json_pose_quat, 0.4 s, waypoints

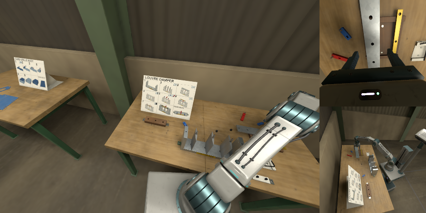R 451 -549 105, -1 1 -100, -98 18 1, 80. Base. Camera 6 152 680, 72 3 -69, 4 -100 0
{"arm": {"position": [0.451, -0.549, 0.105], "rotation": [0.001, 0.641, -0.768, -0.005], "gripper": 0.080}, "base": [0.000, 0.000, 0.000]}

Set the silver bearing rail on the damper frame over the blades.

{"arm": {"position": [0.451, -0.550, 0.028], "rotation": [0.000, 0.630, -0.777, -0.001]}}
